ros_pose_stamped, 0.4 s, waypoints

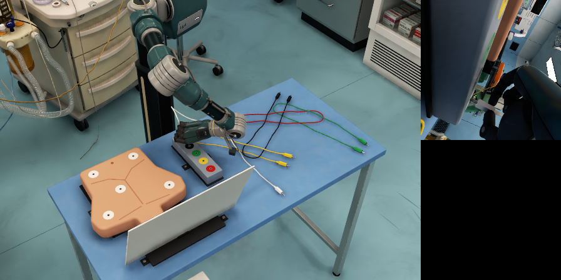R 300 -258 79, -94 13 -33, -14 -99 0, 1, tips 18 35 106, 20 57 108, 6 45 62, -10 44 55, -23 43 51. Base. Camera 1288 -1212 1340, -48 54 -69, 76 66 -1
pose: {position: {x: 0.3003, y: -0.2579, z: 0.0785}, orientation: {x: -0.813, y: 0.057, z: 0.578, w: 0.037}}
gripper: {position: 0.0008}
thumb: {thumb_x: 0.0181, thumb_y: 0.0353, thumb_z: 0.1061}
index: {index_x: 0.0198, index_y: 0.0575, index_z: 0.1076}
middle: {middle_x: 0.0064, middle_y: 0.0448, middle_z: 0.0620}
ring: {ring_x: -0.0101, ring_y: 0.0436, ring_z: 0.0551}
little: {little_x: -0.0226, little_y: 0.0425, little_z: 0.0506}
base: {forward: 0.0000, left: 0.0000, turn_left: 0.000}

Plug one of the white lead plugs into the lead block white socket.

pose: {position: {x: 0.3051, y: -0.2586, z: 0.0770}, orientation: {x: -0.814, y: 0.057, z: 0.577, w: 0.037}}
gripper: {position: 0.0000}
thumb: {thumb_x: 0.0208, thumb_y: 0.0463, thumb_z: 0.1001}
index: {index_x: 0.0207, index_y: 0.0455, index_z: 0.0996}
middle: {middle_x: 0.0064, middle_y: 0.0448, middle_z: 0.0621}
ring: {ring_x: -0.0101, ring_y: 0.0436, ring_z: 0.0561}
little: {little_x: -0.0216, little_y: 0.0415, little_z: 0.0506}
base: {forward: -0.0002, left: -0.0001, turn_left: 0.000}
